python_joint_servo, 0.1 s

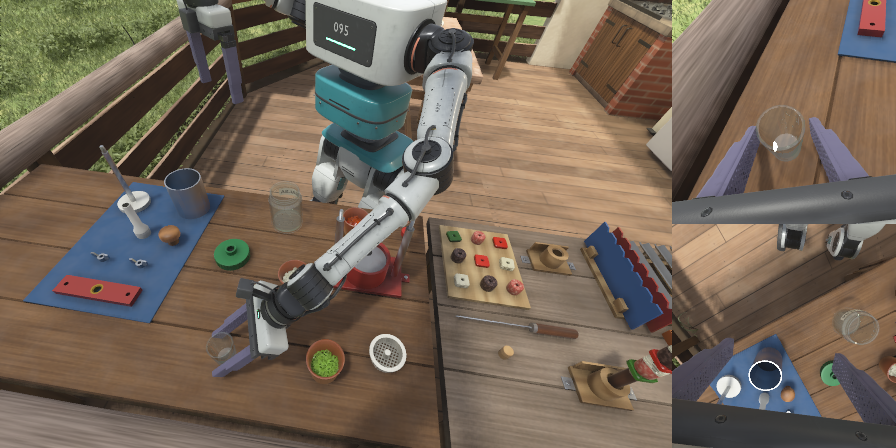R joints 117 33 -93 100 -66 97 -112, 422 -126 333, 0 0 -100, 0 100 0, 128. L joints 72 31 -99 39 130 -28 132, 743 277 34, 61 -36 -71, -51 -86 0, 66. Torso joints 381. Base. Camera 764 568 670, -51 -44 -74, -70 71 6
right.servo_j([2.035, 0.575, -1.626, 1.741, -1.152, 1.699, -1.959])
right.gripper.move(0.128)
left.servo_j([1.250, 0.549, -1.722, 0.677, 2.266, -0.494, 2.295])
left.gripper.move(0.066)
torso.move(0.381)
base.move(0.000, 0.000, 0.000)

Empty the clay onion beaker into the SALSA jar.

left.servo_j([1.319, 0.647, -1.791, 0.845, 2.212, -0.460, 2.410])
